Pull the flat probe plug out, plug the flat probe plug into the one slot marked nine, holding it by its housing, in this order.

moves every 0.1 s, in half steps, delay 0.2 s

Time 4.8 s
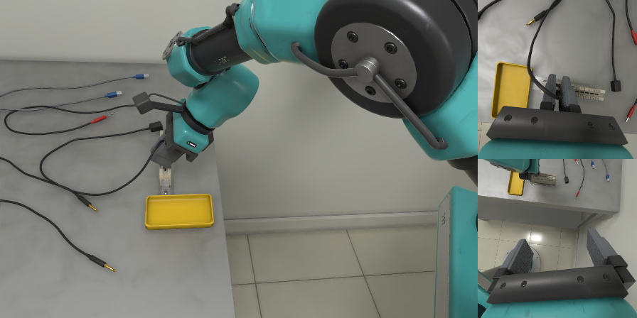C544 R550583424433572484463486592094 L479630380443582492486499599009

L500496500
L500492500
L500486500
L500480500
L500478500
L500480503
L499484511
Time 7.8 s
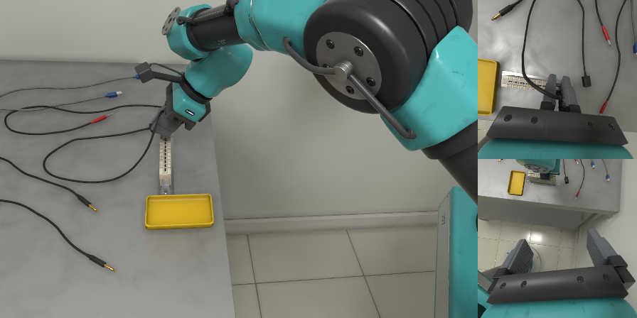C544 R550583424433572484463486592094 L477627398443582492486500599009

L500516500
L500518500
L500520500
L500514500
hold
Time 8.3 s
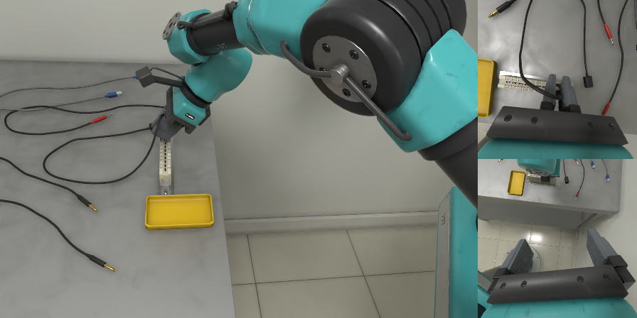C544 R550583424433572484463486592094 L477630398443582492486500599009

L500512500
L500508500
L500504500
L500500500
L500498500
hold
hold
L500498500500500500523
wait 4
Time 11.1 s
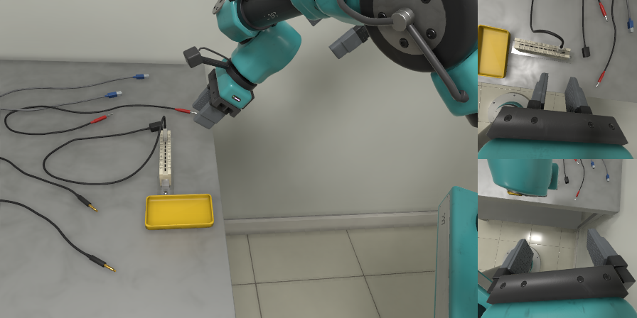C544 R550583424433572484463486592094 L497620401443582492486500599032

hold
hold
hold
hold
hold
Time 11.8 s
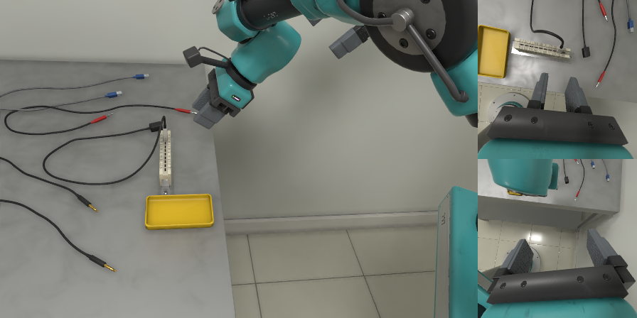C544 R550583424433572484463486592094 L497620401443582492486500599032

done
